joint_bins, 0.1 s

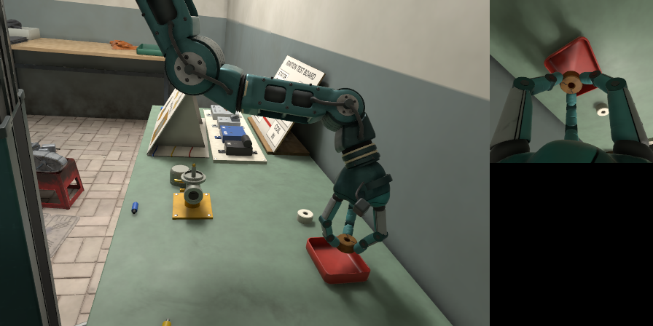R joints 30 22 65 -31 -60 -127, 466 -274 862, 1 0 -100, -28 96 0, 31, tips 0 -25 152, 21 12 152, -20 12 152. Torso joints 812. Base. Camera 34 -656 1234, 42 81 -41, 90 -42 10

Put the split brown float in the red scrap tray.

128 130 118 125 134 133 27 128 128 128 128 128 128 128 128 128 128 128 128 128
